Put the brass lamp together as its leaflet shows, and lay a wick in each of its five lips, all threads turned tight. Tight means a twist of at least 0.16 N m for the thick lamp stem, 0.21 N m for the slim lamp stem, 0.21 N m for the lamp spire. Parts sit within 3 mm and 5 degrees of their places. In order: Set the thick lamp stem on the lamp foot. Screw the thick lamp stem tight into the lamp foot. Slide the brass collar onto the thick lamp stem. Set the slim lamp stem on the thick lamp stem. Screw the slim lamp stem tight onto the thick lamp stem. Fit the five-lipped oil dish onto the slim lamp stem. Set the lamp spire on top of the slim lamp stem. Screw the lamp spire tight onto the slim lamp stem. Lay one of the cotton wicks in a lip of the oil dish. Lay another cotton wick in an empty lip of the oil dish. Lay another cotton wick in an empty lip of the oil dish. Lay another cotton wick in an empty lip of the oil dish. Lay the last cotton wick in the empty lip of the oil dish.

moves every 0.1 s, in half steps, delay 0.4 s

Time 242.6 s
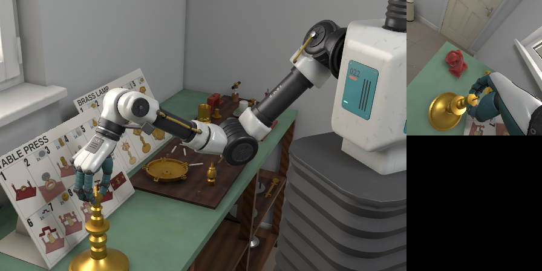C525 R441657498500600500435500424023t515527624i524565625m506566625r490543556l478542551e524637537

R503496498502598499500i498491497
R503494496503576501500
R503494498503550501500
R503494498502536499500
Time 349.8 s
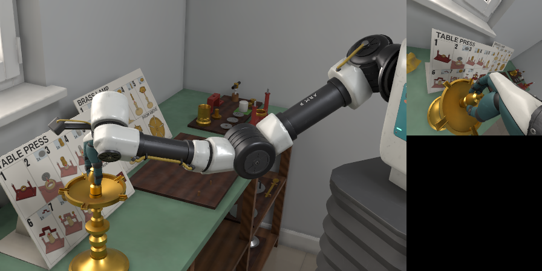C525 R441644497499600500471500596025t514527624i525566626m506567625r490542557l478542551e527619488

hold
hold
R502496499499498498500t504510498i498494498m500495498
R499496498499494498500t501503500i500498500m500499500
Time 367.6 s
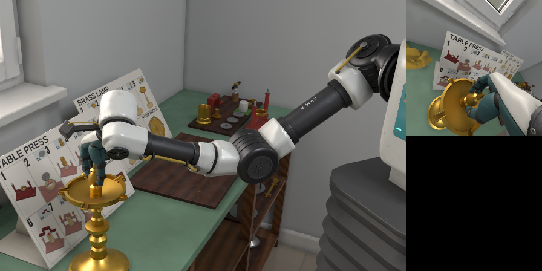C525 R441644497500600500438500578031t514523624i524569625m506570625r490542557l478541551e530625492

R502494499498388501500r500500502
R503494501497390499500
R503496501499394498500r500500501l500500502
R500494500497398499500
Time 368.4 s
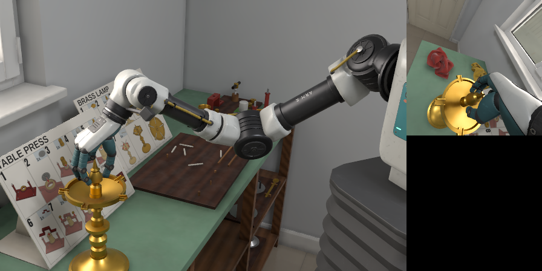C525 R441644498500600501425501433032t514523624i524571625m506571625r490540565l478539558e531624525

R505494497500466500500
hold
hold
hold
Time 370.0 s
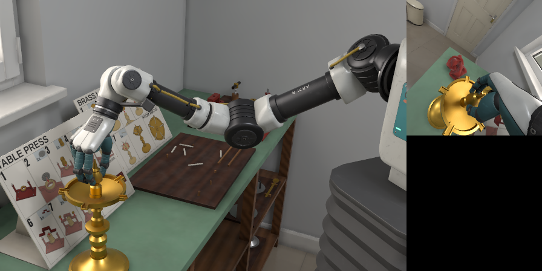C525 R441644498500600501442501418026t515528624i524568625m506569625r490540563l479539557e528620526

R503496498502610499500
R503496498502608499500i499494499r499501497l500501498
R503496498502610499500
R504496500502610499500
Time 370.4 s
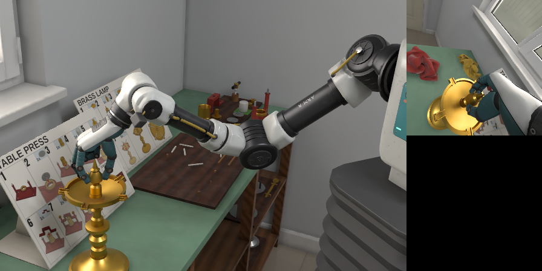C525 R441644498500600499402500482026t515527624i524568625m507568626r491540561l479539555e535630518

R503496501502602499500r500501499l500501499
R502496499502596499500
R503496498502586499500
R504496500500572500500t501511498i499496499r500502499l500501499
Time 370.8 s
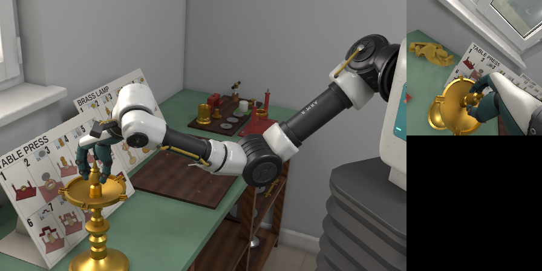C525 R441644497500600499419500559026t515527624i524567625m507568625r490541557l479540553e533629498

R504496500500558500500
R504496500500534500500
hold
hold
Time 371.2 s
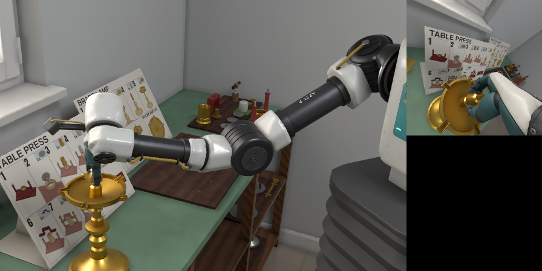C525 R441644497500600500478500598025t514527624i524567625m507567625r490542557l478541552e524614486

Rm499494498
Rt501505499i500498500m500497499
R506496499500494500500t500499500i500501500m500501500
R506496499500484500500t500498500i500502500m500502500
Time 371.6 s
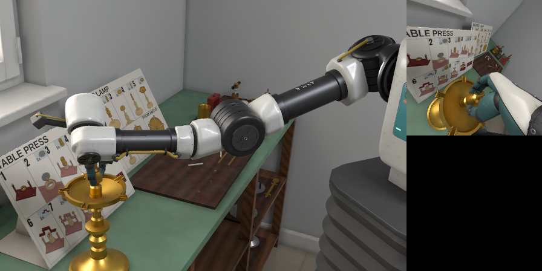C525 R441644497500600500505500600026t514527624i524567625m507567625r490543556l478542551e519603483

R504496500501470502500t499497500i500503500m500503500
R504496500501450502500
R504496500500432500500i500501500
R503496501500416500500t500499500r500498504l501498502
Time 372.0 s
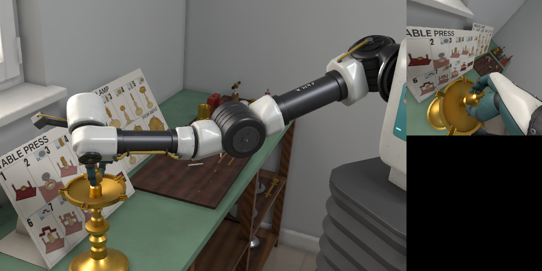C525 R441644497500600500502500600028t515526624i524568625m507568626r490543556l478542551e520604483

R503496501500402500500r500499503l500499503
R504496500500396500500t501500500r500498507l500499504
R503496501500390500500r500500504l500499503
R502496499501392502500i499501500r500499503l501498504
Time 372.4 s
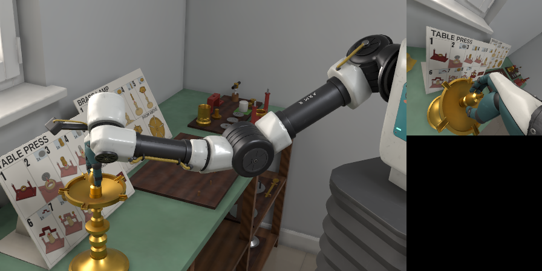C525 R441644497500600500461500592032t514523624i524570625m507571626r490543556l478542551e526617487

R502496499500390500500r500500502l501498503
R502496499498390501500r500500502l501499504
R502494499498392501500r500500502l500500502
R502494499499394498500r500500502
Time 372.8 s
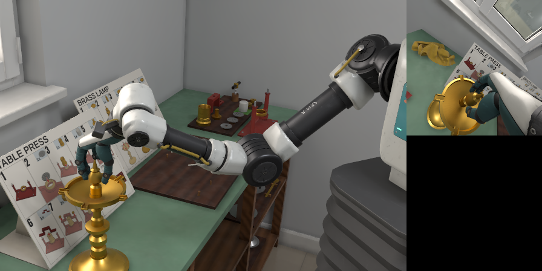C525 R441644498500600500407500538033t515523624i524570625m507571626r490541562l478540555e534630501

R502494499499394498500
R502494499497398499500r500499501
R501496502497400499500
R501496502497412499500
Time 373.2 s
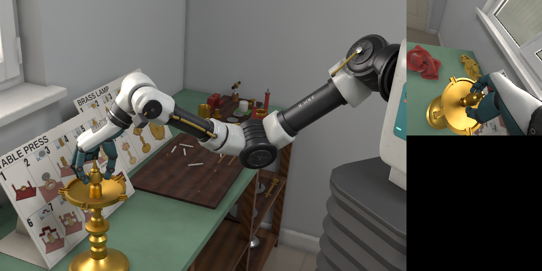C525 R441644498500600501405500468033t515523624i523571625m507571626r490541564l479539559e535629520

R502494499498424501500
R503494498500442500500
R505494497500468500500
hold
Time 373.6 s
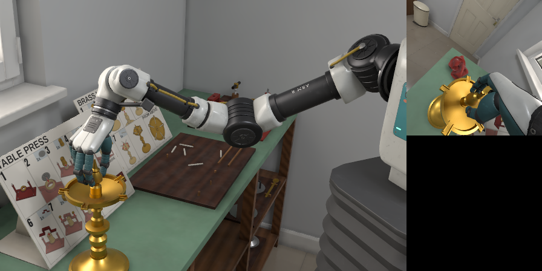C525 R441644498500600501461501408033t515523624i523571625m507571626r490540566l478539559e526617524

hold
hold
hold
R503496498500504500500t500504500i500495500m500494500
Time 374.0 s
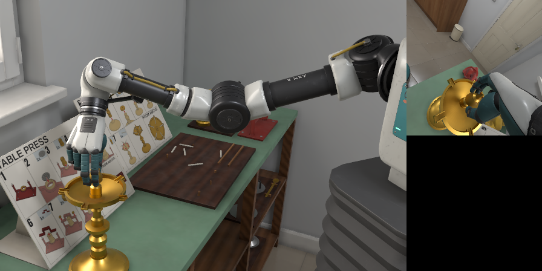C525 R440644498500600500495500400033t515523624i523571625m507571626r490540566l478539559e517604517

R503494498500510500500
R504496500500520500500t500504500i500495500m500494500
R505496502501534502500t500501500i500499500m500498499
R505496502501548502500t501505499i500497499m500497498r500500499
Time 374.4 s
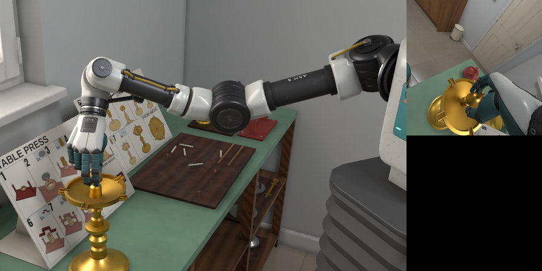C525 R441644498500600500494500400033t515523624i523571625m507571626r490540566l478539559e517604517

R504496500500560500500t502510497i499495498m499494497r500500497l501501498
R504498500500576500500t502512497i499493498m499492497
R504496500500588500500r500500497l501501497
R503496498500594500500t501510498r500500497
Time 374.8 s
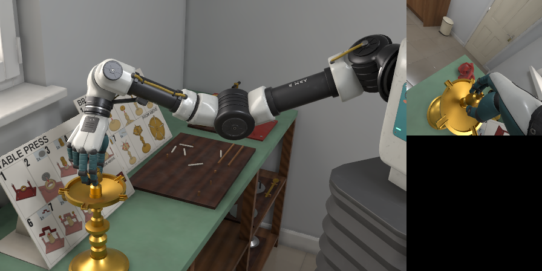C525 R441644498500600500475500403028t515525624i524568626m507568626r490540566l478539559e521610520

R503496498500596500500t501511498m500492498l500500498
R503496498500594500500r500500497l500500498
R503496498500594500500l500500498
R503496498501596502500t501509498i499494499m500493498r500500497l500501498
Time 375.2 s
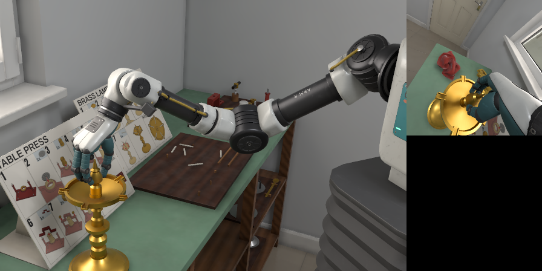C525 R441644498500600500426500433026t515527624i524568625m506568625r490540562l479540556e530622526

R503496498501596502500t501511497m500493497l500501498
R503496498502594499500i499493498m500492497r500501498l500501498
R503496498502592499500i499493498l500501498
R503496498502580499500
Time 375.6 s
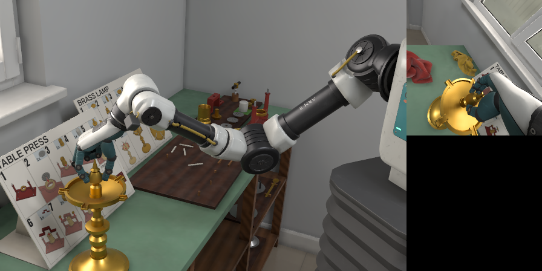C525 R441644498500600499400500497025t515527624i524568625m506567626r490540559l479540554e535631516

R504496500502564499500r499501499
R504494500500538500500
R503496498500494500500t505512497r499501499
hold
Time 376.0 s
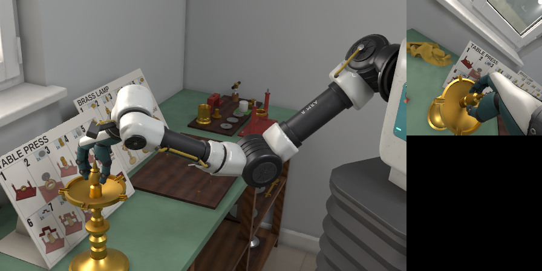C525 R441644497500600500421500561025t514527624i524567625m506567626r491541557l478541552e534629498

R504496500500492500500
hold
hold
R503496496
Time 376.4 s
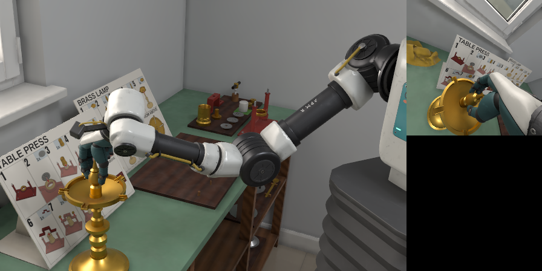C525 R441644498500600500431500572025t514527624i524567625m506566625r490542556l478542551e531626494

Rt504520494i498489497m500490496r500501500
R501496497t506530489i497484495m499485494
R501494497500502500500t506531488
R503494496500512500500t506531488i497483495m499484494
R503494496500524500500
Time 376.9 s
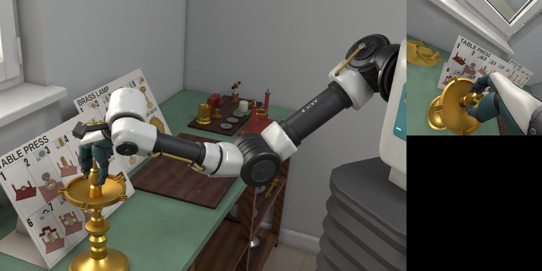C525 R441644497500600500430500571025t514527624i524567625m506566625r490542556l478542551e532627494

R503494496500530500500
R503496498501528502500
R503496498501520502500
R503494498500508500500t510531488m500484493
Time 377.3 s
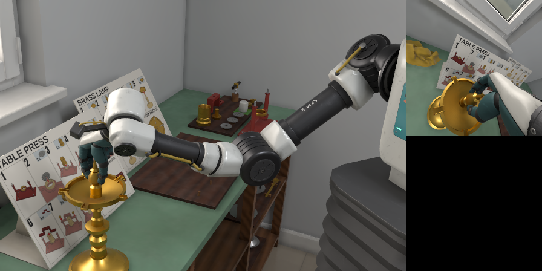C525 R441644497500600500434500576024t513528624i523567625m506566625r490543556l478542551e531626493

hold
hold
R503496498500512500500
R502496499500522500500
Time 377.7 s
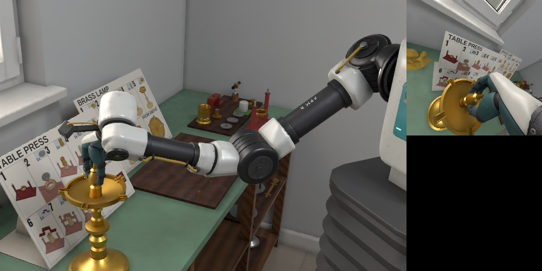C525 R441644497499600500448499585023t512528624i523566625m506566626r490543556l478542551e529623490

R502496499500526500500
R503496498500524500500
R503496498500516500500
hold
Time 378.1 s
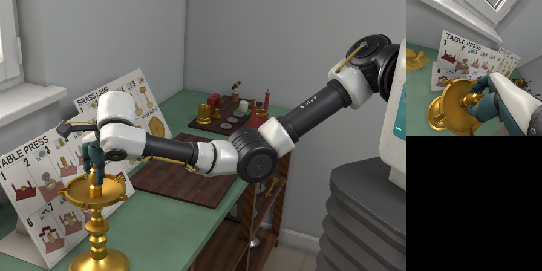C525 R441644497500600500452500588024t513528624i523566625m506566626r490543556l478542551e529622490

Rt511531487r500501499
hold
R503496498500502500500
R502494499500510500500
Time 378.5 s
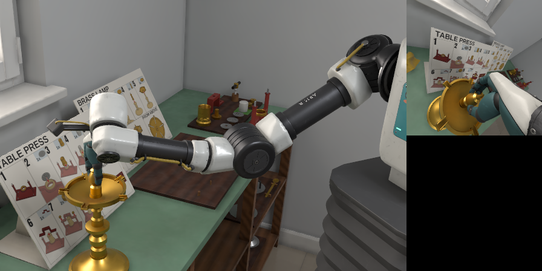C525 R441644497500600500464500593024t512528624i523566625m506566626r490543556l478542551e526618488

R502494499500516500500
hold
hold
R502496499500518500500
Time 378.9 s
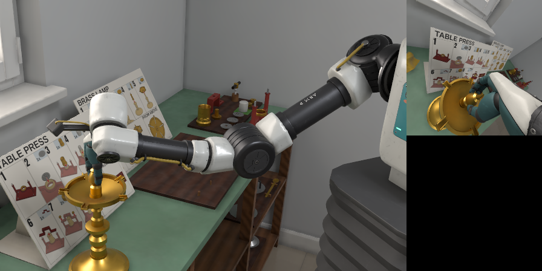C525 R441644497500600500465500594023t513528624i524566625m506566626r490543556l478542551e526618487

R501496497500536500500
R501494497500542500500
R502494499498538501500
R502494499498524501500
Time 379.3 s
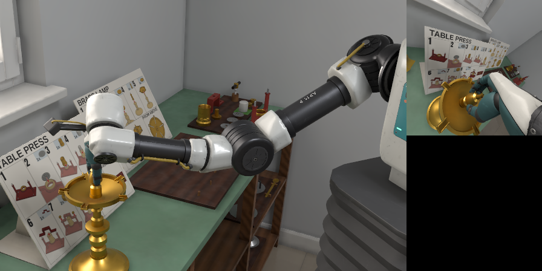C525 R441644497500600500472500596024t515528624i523567626m506566625r490543556l478542551e525616487

hold
hold
R502496499500500500500t508524492i498486496m500488495
R502496499500496500500t503508498i499495499m500496499
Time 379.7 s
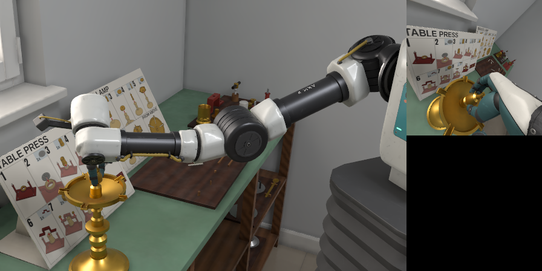C525 R441644497500600500499500600024t514528624i523567626m506566625r490543556l478542551e521607484

R503496498500486500500t500499500i500501500m500501500
R502496499500472500500t500497500i500503500m500503500
R502496499500458500500t500495500i500505500m500505500
R503496501498446501500
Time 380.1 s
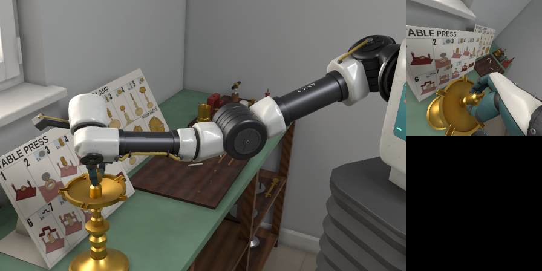C525 R441644497500600500499500600024t514528624i524567626m506566626r490543556l478542551e520605483

R505496502498434501500i500501500
R505496502501424502500m500500499r500499502l500499501
R504496500501418502500t501500500r500496504l501497503
R504496500500418500500r500499505l500499504
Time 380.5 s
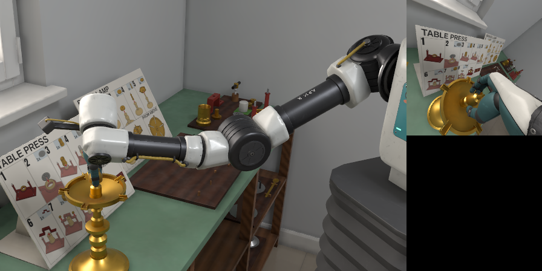C525 R441644497500600500475500597032t514524624i524571626m506571626r490543556l478542551e523612485

R502496499500430500500r500499503l500499503
R502496499500442500500r500501505l500500502
R503496498500466500500l500500503
hold
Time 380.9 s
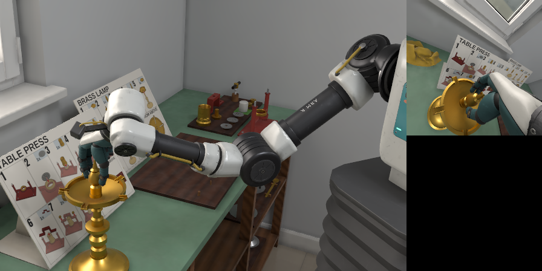C525 R441644497500600500427500568034t514522624i524571626m506571625r490541558l478540553e531626493

Rr500500502l500500503
hold
Rl501500501
R503496501r500499501l501500501
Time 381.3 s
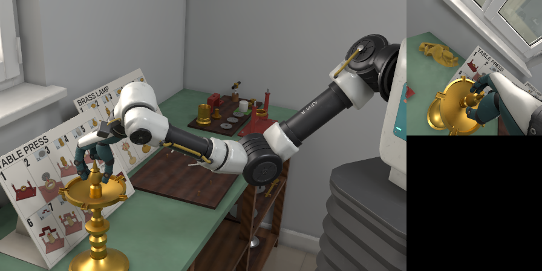C525 R441644497500600500408500539034t514522624i524571626m506571625r490541564l478540556e534631502

R501496502
R501498502
R501496502
hold
hold
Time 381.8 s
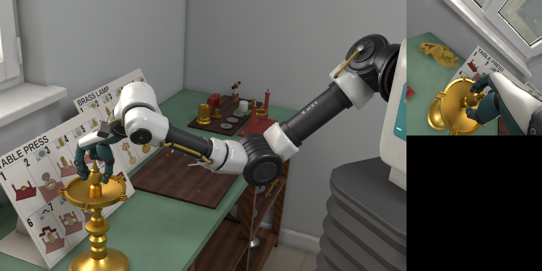C525 R441644497500600500408500539034t514522624i524571626m506571625r490541565l478540559e534631502

hold
R505496497t501504501i500494500m500496501
hold
Ri500494499m500495500
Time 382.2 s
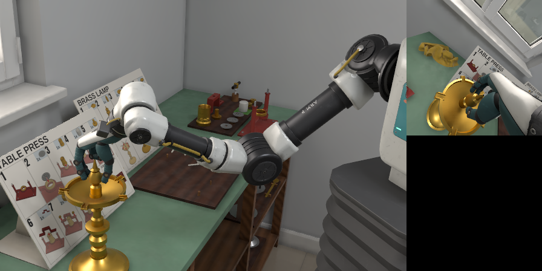C525 R440644498500600500408500539034t514522624i524571626m506571625r490540566l479539559e534631502

R503496498t500501500i500498500m500494500
Rm500497499
Rt501514497i499492498m500494498r500500499l500500499
Rt502524493i498487496m500491495r500500497l500500497
R503496498500502500500t502525492i498487496m500489495l501500497
R503496498500516500500i498486496r500500497
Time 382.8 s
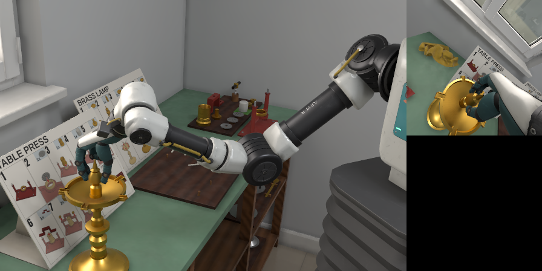C525 R441644498500600500408500539028t515524625i524567626m506566626r490540566l479539559e534631502

R503496498500532500500r500500497l501501498
R503496498500538500500t504523493m499488496l500500498
R503496498501538502500t506527491i498485495m499486495r500500497l500500498
R504496500503524501500t509529490i497484495m499484494r500500497l500500498
Rt511532487i497483494m499483492l500501498
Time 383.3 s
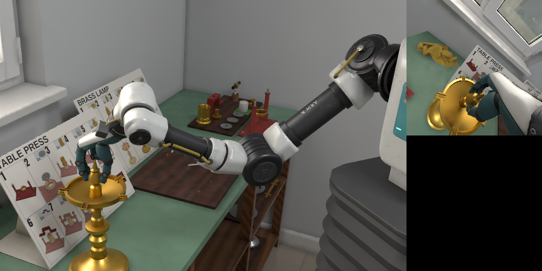C525 R441644497500600500410500544024t514527624i524566626m506566625r490540563l479540556e534630501

R504496500500502500500r500501497l500501498
Rt512532487l500501498
R504494500500504500500t513532488m499483493
R503494501500518500500
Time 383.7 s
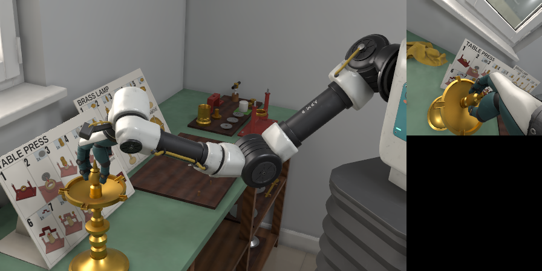C525 R441644497500600500423499564023t509528624i525565625m506567626r490540560l479540554e533628496

R502496499500530500500i495482494r499501499l500501499
R503496498500522500500
R504494500500510500500t514532487r500502499
hold
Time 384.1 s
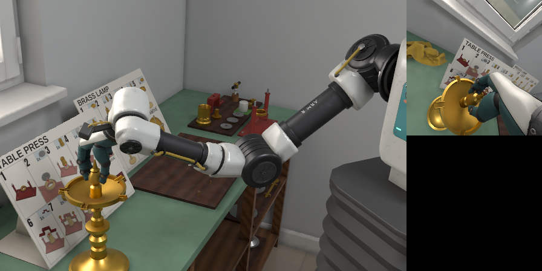C525 R441644497500600500424499565022t510528624i526565625m506566625r490541557l478541552e533628496

hold
Rt515533486
Rt509519495i498489497m500491497
Rt500502500i500499500m500499500
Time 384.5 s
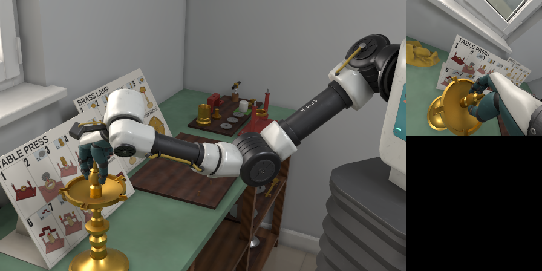C525 R441644497500600500433500574022t510528624i525565626m505566625r490542556l478542551e531626493

Rt499498500i500502500m500502500
Rt499496500i499504500m500504500
Rt501495499i499506499m500506499r500499502l500499501
Rt503496500i499505499m501505500r500498504l500498504
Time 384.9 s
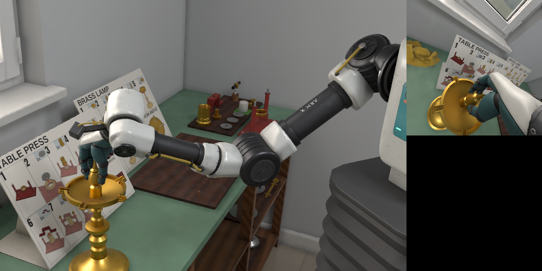C525 R441644497500600500433500575023t511528624i525565626m505566625r490543556l478542551e531626493

Rt504498500i499502499m501501500l501497504
Rt503500500i499500500r500499506l501498505
Rt502501500
Rr500499504
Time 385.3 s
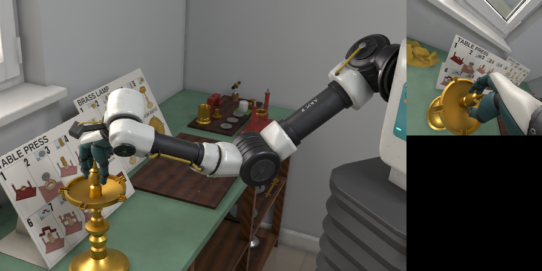C525 R441644498500600500434500575031t510524624i525569626m505570625r490543556l478542551e531626493

R502488499i500499500r500499503l500500502
R503468498r500500502
R503444498r500500502l500500502
R503424498
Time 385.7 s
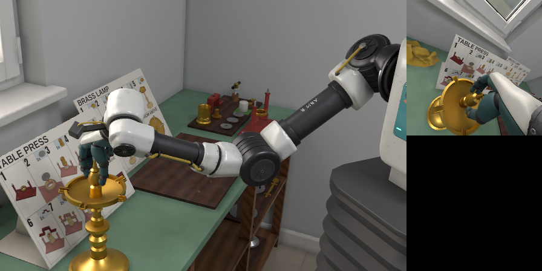C525 R441644497500600500434500575034t514522624i524572625m506571625r491541562l479539556e531626493

R516432507500494500500
R543468524500484500500
R567510538500476500500l500500501
R578538545500472500500
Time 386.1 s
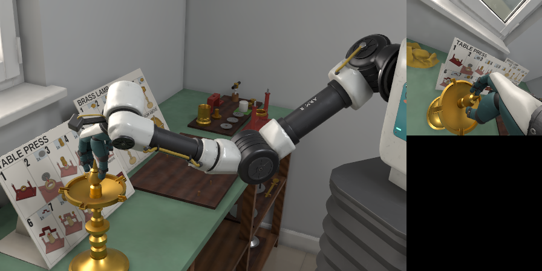C525 R441638497500600500434500575033t515522624i524571625m506571625r491540565l478539558e529624492

R578554545500472500500
R578560545500472500500
R574562546500470500500
R568564547499470498500
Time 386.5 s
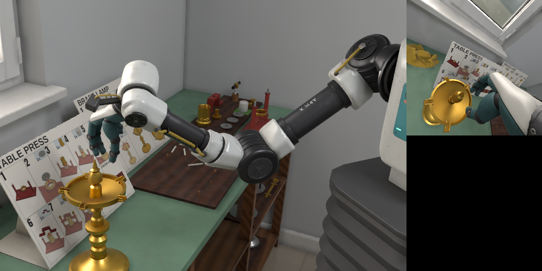C525 R448632502499600500427500568033t515522624i524571625m506571625r491540566l478539559e532628499

R560564549499468498500
R553566553500468500500
R543570556500468500500
R531574558500466500500
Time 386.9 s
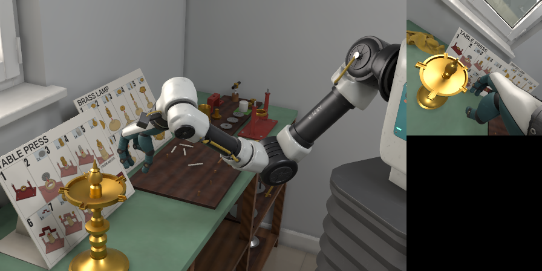C525 R465645512499600500414499550033t515522624i524571625m506571625r491540566l478539560e550641523

R522576559499464498500
R512578562499462498500
R501580566500462500500
R491580569498464501500
